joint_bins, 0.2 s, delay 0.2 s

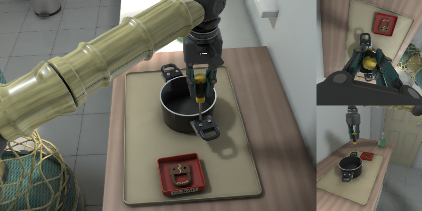R joints 122 24 72 77 119 93 -51, 829 -65 241, 1 0 -100, -99 -16 -1, 27. Torso joints 434. Camera 845 -688 836, -13 67 -73, 99 14 -5

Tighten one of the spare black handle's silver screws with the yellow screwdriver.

122 129 138 126 122 134 49 40 128
